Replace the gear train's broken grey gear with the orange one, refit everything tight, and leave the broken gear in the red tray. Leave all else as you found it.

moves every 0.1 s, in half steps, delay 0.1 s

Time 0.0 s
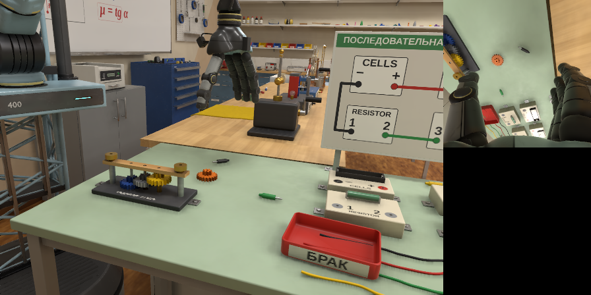C517 R504530467501600500565500576152t500408676i530590678m500590678r470590678e401407472

hold
Ri500503499r500503499
Ri500513494r500513494
Ri500520490r500520490
Ri500527483r500527483
Ri500521485r500521485
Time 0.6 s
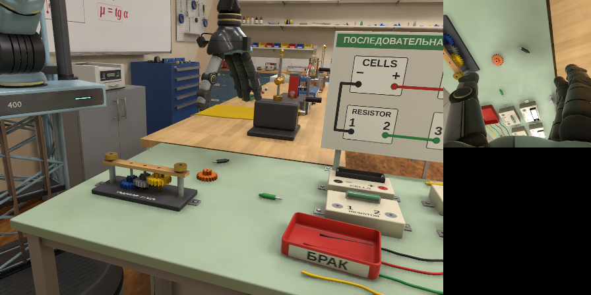C517 R504530467501600500565500576152t500408676i530606671m500590678r470606671e401407472

Ri500513490r500513490
Ri500507494r500507494
hold
hold
R498500494500508500500t500504500m500497500
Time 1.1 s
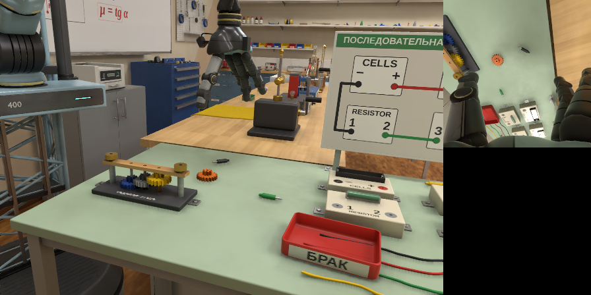C517 R504530467501600500565500576152t500407676i530624657m500590678r470624657e401407472

R494500485500522500500t500507500m500493500
R489500476500544500500t500510500m500490500
R484500469500564500500t500510499m500490499
R482500463500582500500t500509499m500490499
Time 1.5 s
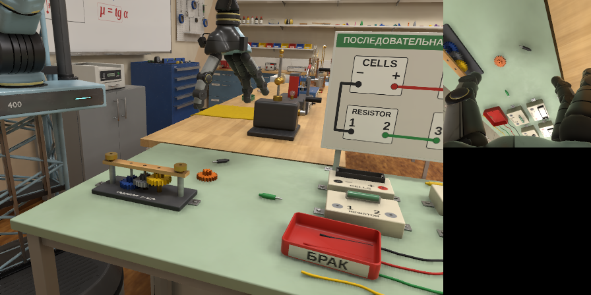C517 R503530464501600500577500564144t500415676i530625657m500582679r470625657e401407473

R482500459500594500500t500508500m500490500
R479502456500602500500t500507500m500490500
R478502454498602501500t500506500m500490500
R478502454498602501500t500507500m500489500
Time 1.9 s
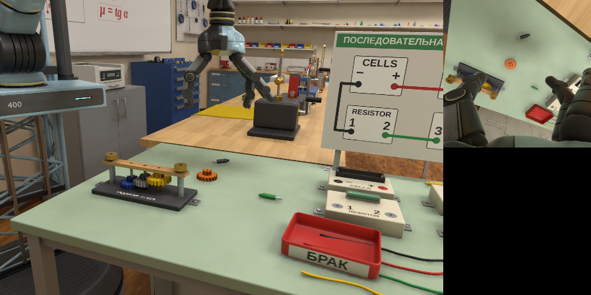C517 R499531455501600500600499501121t500425676i530625657m500569678r470625657e400405477

R481504454500602500500t500507500m500489500
R481504454500602500500t500508499m500489500
R479504456498602501500t500509499m500489500
R479504456498604501500t500509500m500489500
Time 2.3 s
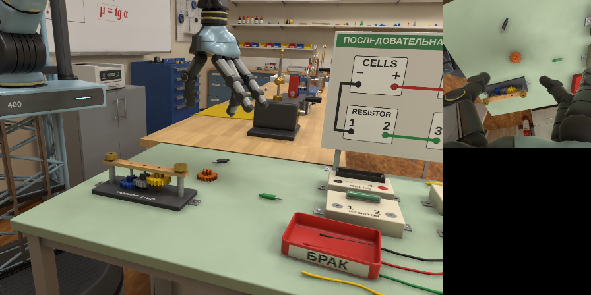C517 R494531445500600500573500431100t500433676i530625657m500556678r470625657e401404480

R479506456498604501500t500509500m500488500
R481506454500602500500t500509500m500488500
R481508454498602501500t500509500m500488500
R479510456498602501500t500509500m500489500
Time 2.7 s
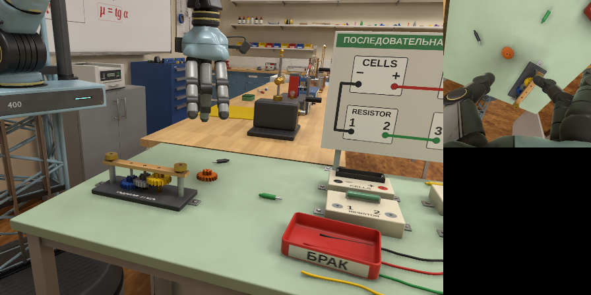C517 R490532436500600500504500400076t500443676i530625657m500542678r470625657e403404483

R480512457498602501500t500510500m500490500
R480512457498602501500t500511500m500495500
R480514457498602501500t500512500m500496500
R480518457498602501500t500512500e520512503
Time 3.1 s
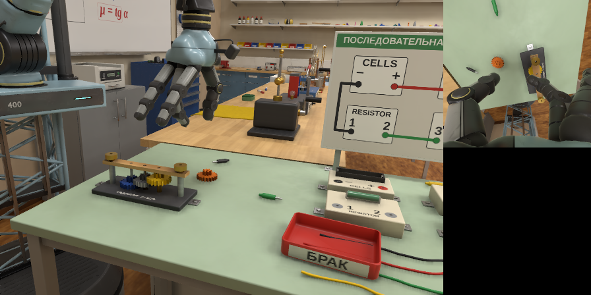C517 R486535426500600501433500426053t500454676i530625657m500530678r470625657e406406485

R482522459498602501500t500512500
R483526460498602501500t500505499i500498502m500490498r500498502
R487530470497596500500t500501500i500500501m500499500r500500501
R490534477498586501500t500502500m500502500
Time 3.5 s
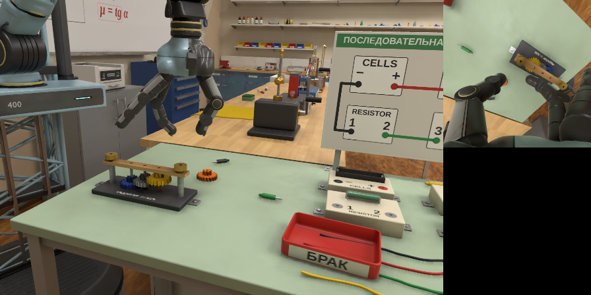C517 R482539418500600501400500493037t500466676i530625657m500526678r470625657e412409485

R492530483498566501500t500503500m500505501
R496528491498546501500t500504500
R498518497498524501500i500501499r500501499
hold
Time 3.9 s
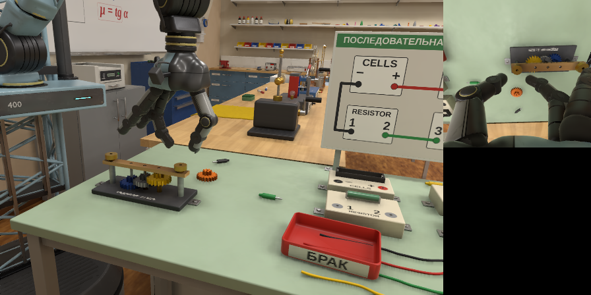C517 R480546414500600501410500543036t500468676i530624658m500528678r470624658e418414487

hold
R498498501499500498500i500502498r500502498
hold
R498500501500500500500
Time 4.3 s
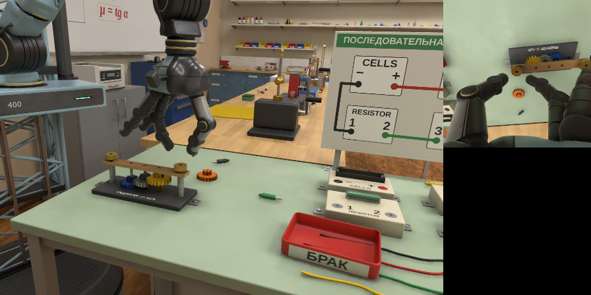C517 R480547414500600500412500547035t500470676i530623658m500528678r470623658e418414488

hold
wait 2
R500504500500502500500
R500508500500506500500
R500512500500510500500
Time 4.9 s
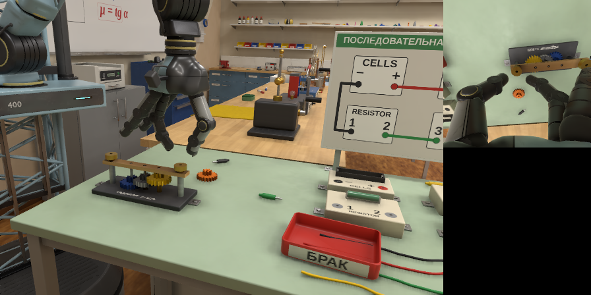C517 R480547414500600500412500547035t500470676i530623659m500528678r470623659e419414488

R502514499500516500500
R502516499500522500500
R503520500500524500500
R501526502500516500500
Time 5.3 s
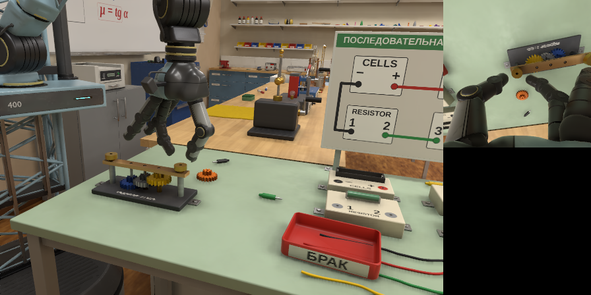C517 R480550414500600500418500557035t500470676i530623659m500528678r470623659e421416488

R500530500500508500500e518516504
R500524500e519516508
R498516501e516514511
R498510501
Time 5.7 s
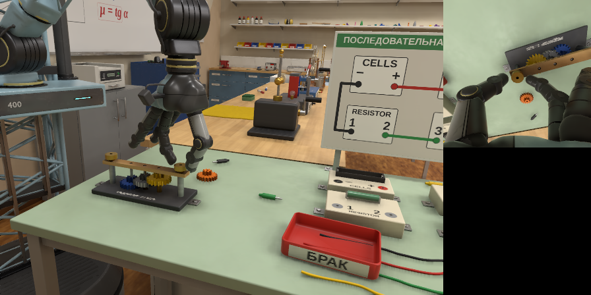C517 R480556414500600500423500564035t500470676i530623659m500528678r470623659e425419489

R500506500
hold
hold
hold
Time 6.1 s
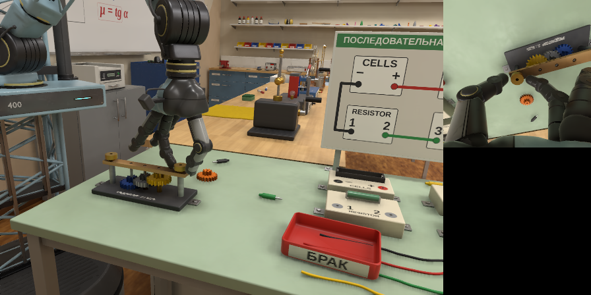C517 R480557414500600500423500564035t500470676i530623659m500528678r470623659e426421490

R499500498500498500500t500503500i500502498m500497500r500502498
R500500500500496500500t500504500m500495500
R500500500500496500500t500504500
R500500500500496500500t500504500m500495500
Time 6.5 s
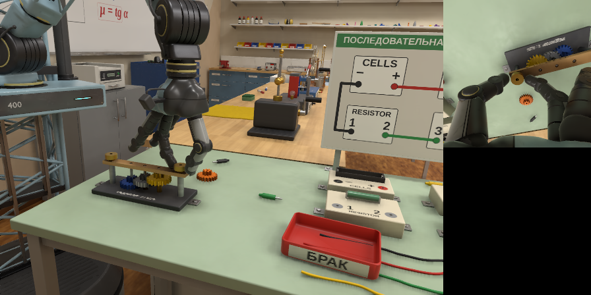C517 R480557414500600500422500562029t500472676i530622659m500525678r470622659e426421489

R499500498500492500500t500504500m500495500
R499500498500482500500t500504500m500495500
R500500500500452500500t500501500m500497499
R500500500502420499500t500505498i500500499m500491496r500500499
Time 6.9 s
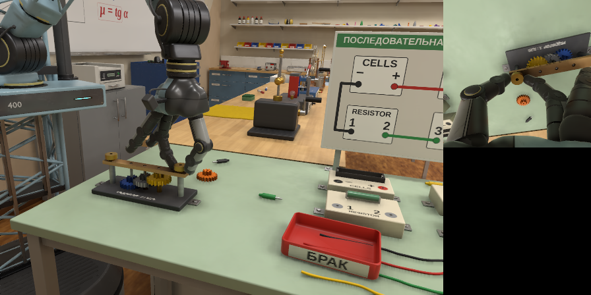C517 R480557414500600500415500553024t500475676i530622659m500523679r470622659e425420489

R499500498502406499500t500509497i500496503m500484494r500496503
R499500498500404497500t500511496i500493506m500482493r500493506
R500498500500404497500i500494505r500494505
R502498499502402499500i500495503r500495503
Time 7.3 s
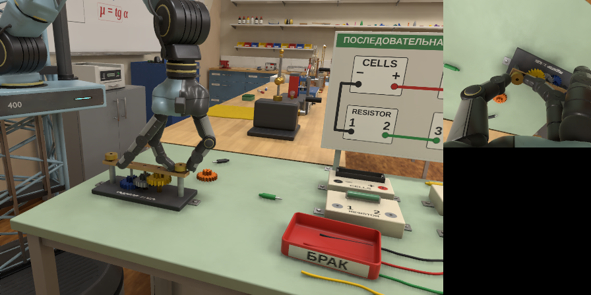C517 R480557414500600500401500487022t500476675i530614666m500522678r470614666e420418482

R502498499500402500500i500496503r500496503
R502498499502404499500i500498501r500498501
R502498499502404499500
R502498499502404499500
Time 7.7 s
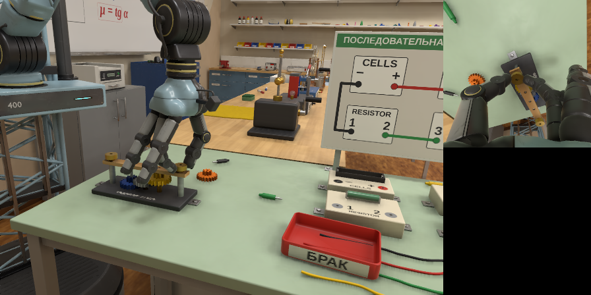C517 R480557414499600500435500424022t500476675i530608670m500522678r470608670e415416475

R503498500502404499500i500496502m500483494r500496502
R503498500502404499500i500494503r500494503
R503498500502404499500i500494504r500494504
R503498500502404499500i500494503r500494503
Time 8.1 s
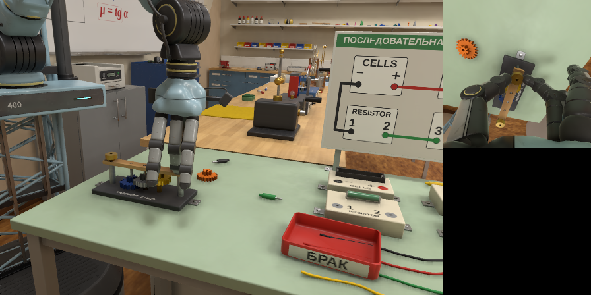C517 R480557414499600500501500400022t500476675i530604672m500521677r470604672e410415468

R503498500502404499500
R503498500502404499500t500511496i500498501r500498501e470502457
R503498500502404499500i500497501r500497501
R503498500502404499500
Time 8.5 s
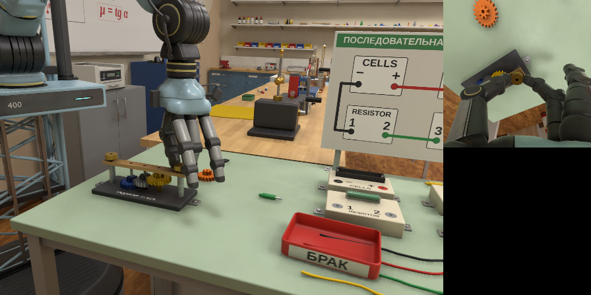C517 R480557414500600499566500425022t500476675i530599675m500521677r470599675e404415461

R502498503502404499500
R501498502503404500500i500498501r500498501
R501498502503402500500
R501498502502402499500
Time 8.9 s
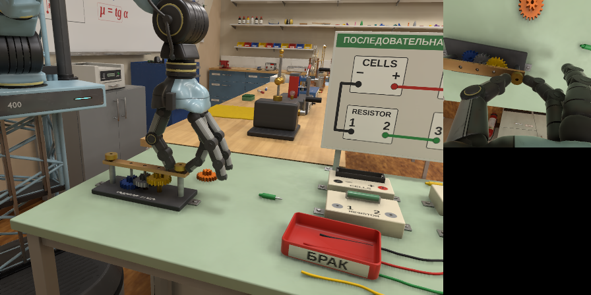C517 R480557414500600500599500488022t500476675i530596676m500521677r470596676e399416453

R501498502502404499500
R501498502502404499500
R501498502500404500500
R500496500500404500500
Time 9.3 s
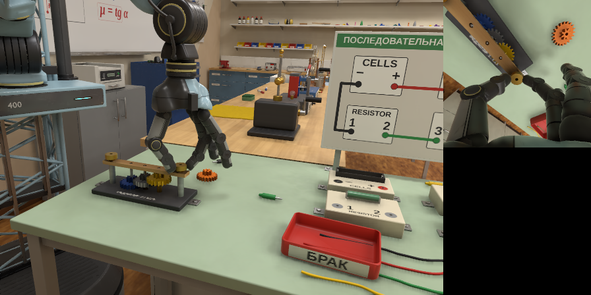C517 R480557414500600500582500557022t500476675i530595676m500521677r470595676e394418445

R500498500500404500500
R500498500502404499500
R500496500502404499500
R500498500500404500500e475524456
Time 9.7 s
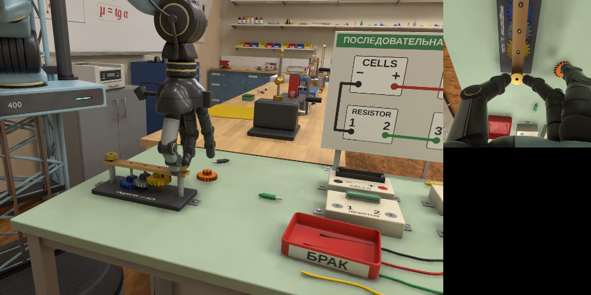C517 R480557414500600500525500597022t500476675i530595676m500521678r470595676e389422438

R502498499500404500500
R502498499500404500500
R502496499502406499500
R500496500502406499500
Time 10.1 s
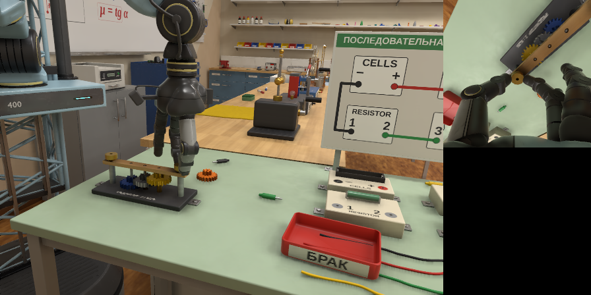C517 R480557414500600500455500589022t500477675i530595676m500522678r470595676e384427429

R502496499500408500500
R502496499499408498500
R500496497500414497500
R500498497502446499500
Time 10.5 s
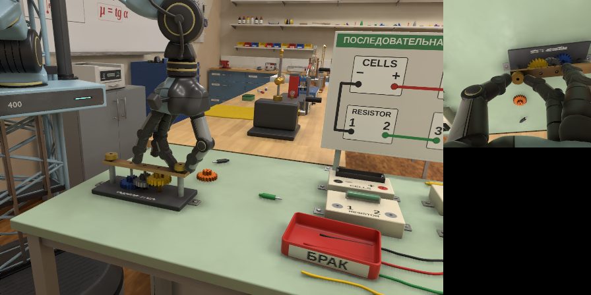C517 R480557414500600500408500540022t500477675i530595676m500522678r470595676e379433422

R500498497500482500500
hold
hold
R500500500500500500500
hold
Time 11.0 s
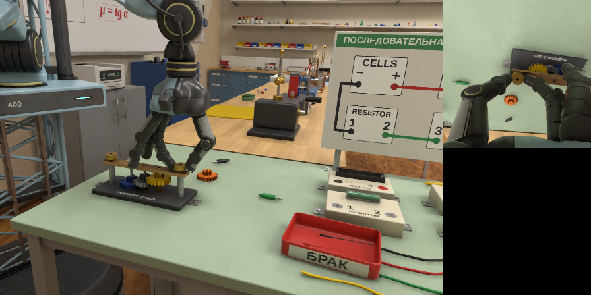C517 R480557414500600500403500525022t500478675i530595676m500523678r470595676e378435419

hold
hold
R500500500500500500500
hold
hold
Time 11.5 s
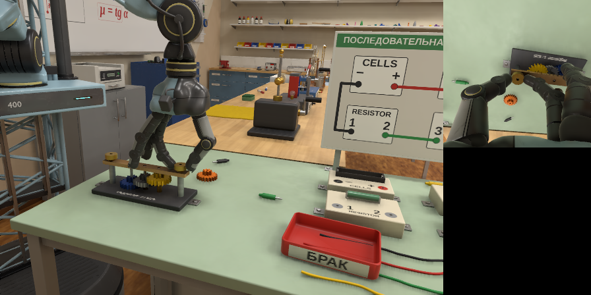C517 R480557414500600500403500523022t500478675i530595676m500522678r470595676e378435419

hold
Rt500509497
R502498499500504500500t500504499m500491498
R500496497500508500500t500499500m500500501
R500498497500516500500m500501500
R500500500500528500500t500499500
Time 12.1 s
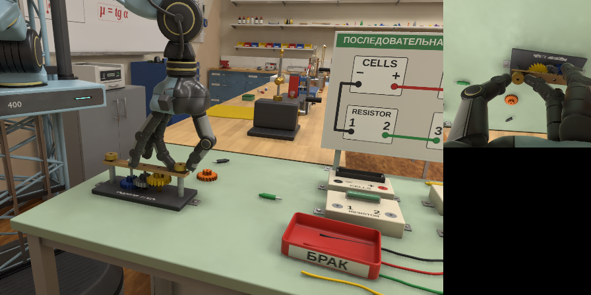C517 R480557414500600500404500527024t500477675i530595676m500524679r470595676e378435419

R500500500500554500500t500499500m500500499
R500500500498578501500t500498500m500500499
R501500502498590501500t500496500m500503499
R500500503500592500500
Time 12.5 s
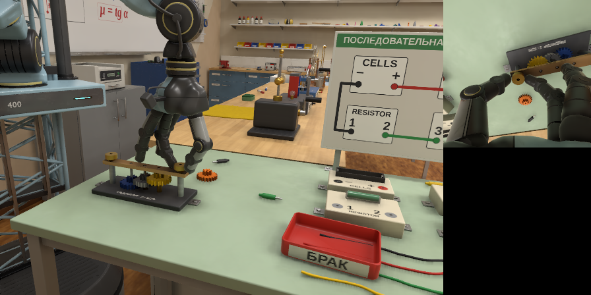C517 R480557414500600500425500566027t500475675i530595676m500526679r470595676e380431423

R498500501500592500500i500504498r500504498
R499500498500594500500t500498500i500516491m500501500r500516491
R500500500498596501500i500517491m500499500r500517491e522480533
R500500500498596501500t500498500i500516490m500499500r500516490
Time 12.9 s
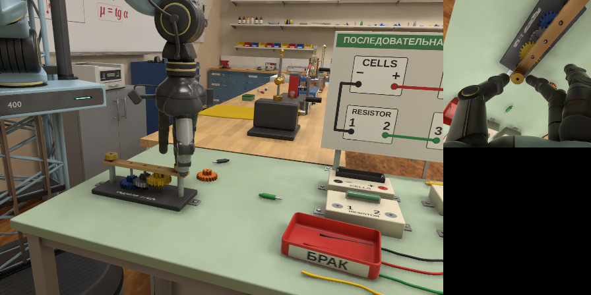C517 R481557414501600500485500599033t500472675i530605672m500528678r470605672e385425431

R498500501500596500500i500513490r500513490
R500500500500596500500i500510492r500510492
R498498501501596502500i500508493r500508493
R500500500500596500500i500505496r500505496
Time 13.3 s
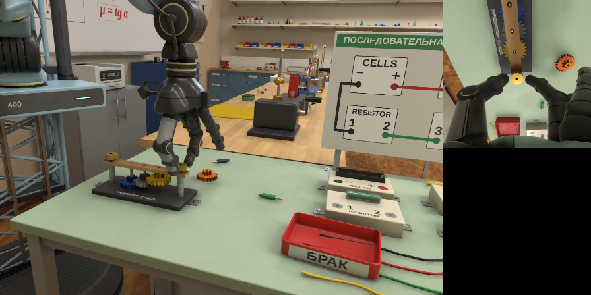C517 R480557414500600500554500584033t500471675i530621660m500527678r470621660e390421439

R500500500498596501500
R498500501498596501500
R500498500498594501500
R500498500500594500500
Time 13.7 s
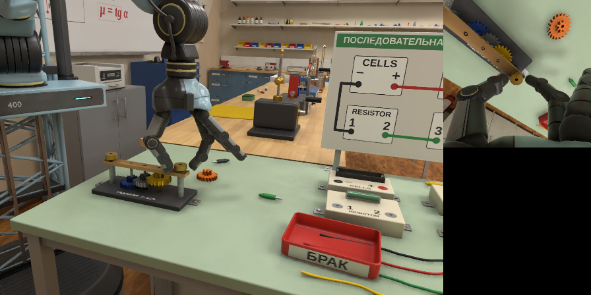C517 R480557414500600500596500527033t500470675i530625657m500527678r470625657e395417447

R500500500500596500500
R498502501498596501500
R500500503498596501500
R501498502500596500500
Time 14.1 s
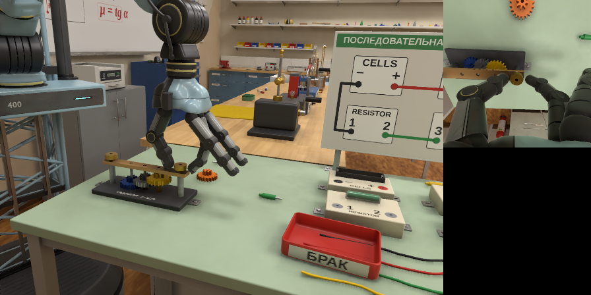C517 R480557414500600500591500458033t500470675i530625657m500527678r470625657e401416455

R500500500500596500500
R500500500498596501500
R500500500498598501500e523500530
R500500500498600501500
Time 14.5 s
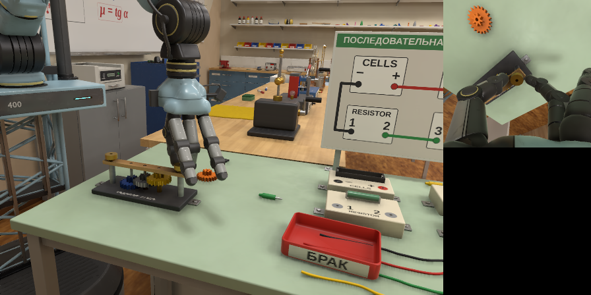C517 R481557414500600500539500408033t500470675i530625657m500527678r470625657e406415463

R497502500500600500500
R501500502500600500500
R500500500498600501500
R500500500498598501500
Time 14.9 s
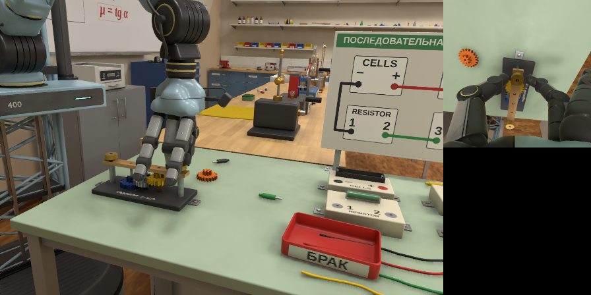C517 R480557414500600500466501406033t500470675i530625657m500527678r470625657e411415469

R501500502498596501500
R500500500498596501500
R500500500498596501500
R498500501498596501500
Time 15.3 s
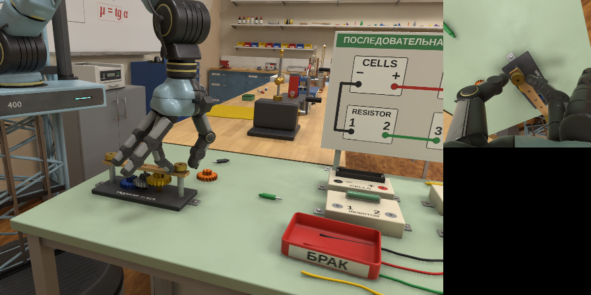C517 R480557414500600500412500453033t500470675i530625657m500527678r470625657e417416477

R500500500498596501500
R500500500498596501500
R499500498498596501500
R499500498498594501500
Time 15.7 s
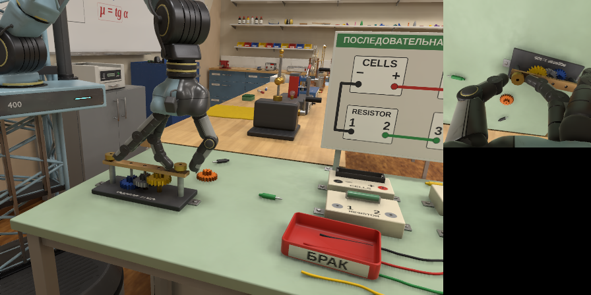C517 R480557414500600500403500523033t500470675i530625657m500527678r470625657e422418485

R500500500500580500500e520512523
R500500500500544500500
hold
hold
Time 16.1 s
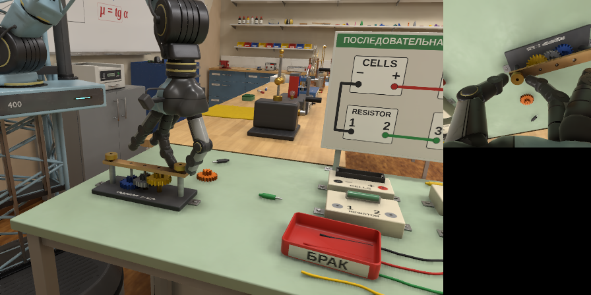C517 R480557414500600500423500564033t500470675i530625657m500527678r470625657e426421490

hold
R500500500500498500500t500502500m500498500
R500502500500496500500t500504500m500495500
R500502500500494500500
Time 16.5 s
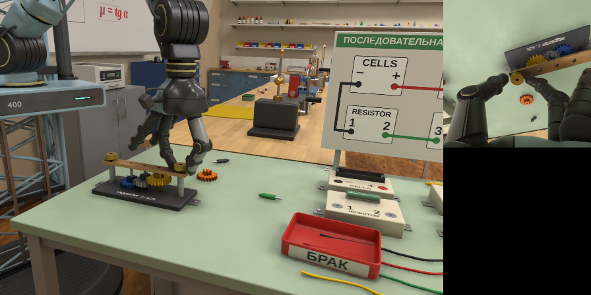C517 R480557414500600500422500563032t500471675i530625657m500526678r470625657e426421490

R500500500500494500500t500504500m500495500
R500500500500492500500t500504500m500495500
R500500500500482500500t500499500m500499500
R500502500500452500500t500502499i500499501m500495498r500499501
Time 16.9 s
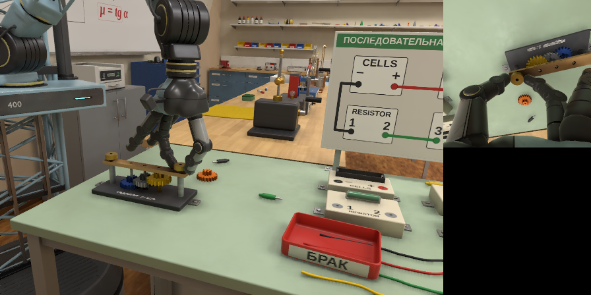C517 R480557414500600500419500558025t500475676i530625657m500523678r470625657e426420490

R499502498500422500500t500506498i500495504m500489496r500495504
R500500497502406499500t500509497i500491507m500486495r500491507
R502500499502402499500i500492506r500492506
R502500499502402499500t500508498i500492506m500486496r500492506
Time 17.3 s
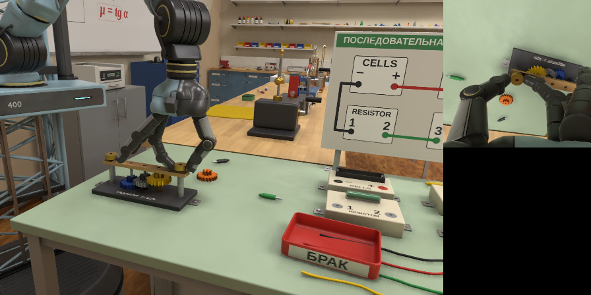C517 R480557414499600500400499505022t500476675i530618663m500522677r470618663e422418485

R502498499502404499500i500492505r500492505
R502498499500404497500i500492505r500492505
R502500499500404497500i500492505m500486495r500492505
R502500499502404499500i500492505r500492505
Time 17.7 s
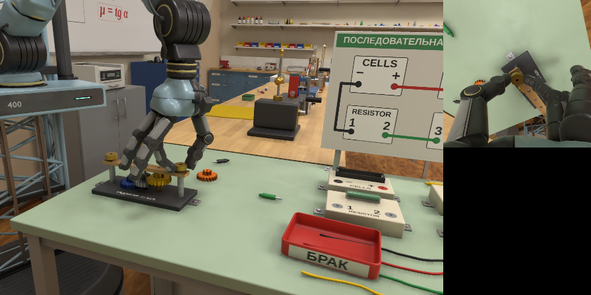C517 R480557414500600500422500437022t500476675i530608669m500522678r470608669e417416478

R502500499502404499500i500492505r500492505
R500498500502404499500i500492504r500491504
R501498502502404499500
R503500500502404499500i500496502r500495502
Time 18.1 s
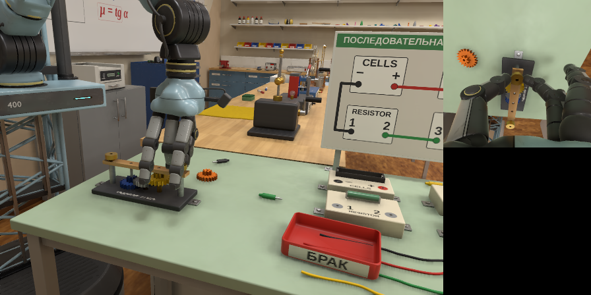C517 R480557414500600500482499402022t500476675i530598675m500521678r470598675e412415470

R501500502502402499500e470500457
R501498502502402499500
R501498502502404499500
R501500502503404500500
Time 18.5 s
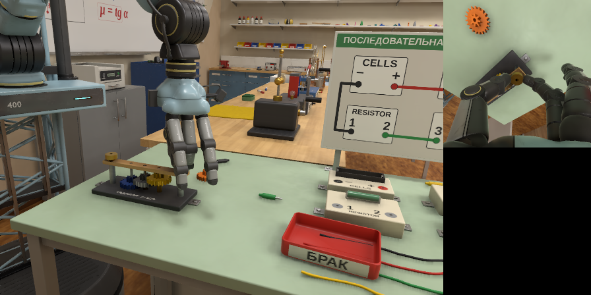C517 R480557414500600499552499415022t500476676i530596676m500521678r470595676e406415462

R501500502503404500500
R501500502502404499500
R500498503502404499500
R500498503502404499500
